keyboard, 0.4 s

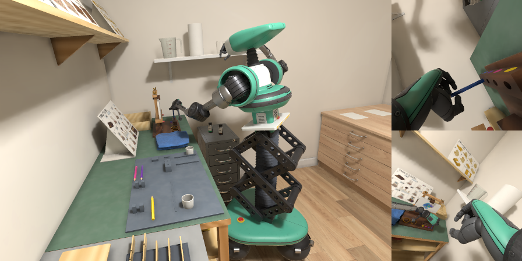R 183 71 1621, -50 86 8, -85 -50 15, 9, tips 15 29 125, 15 64 126, 7 43 74, -10 40 66, -22 39 60. L -219 430 1738, -68 29 67, -70 -1 -71, 7, tips 18 -31 106, 18 -62 108, 6 -43 72, -10 -40 65, -21 -39 59. Base. Camera 1315, -3 34 94, 100 8 0

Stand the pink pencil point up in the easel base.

L> d14 r6 s14 middle 0 0 2
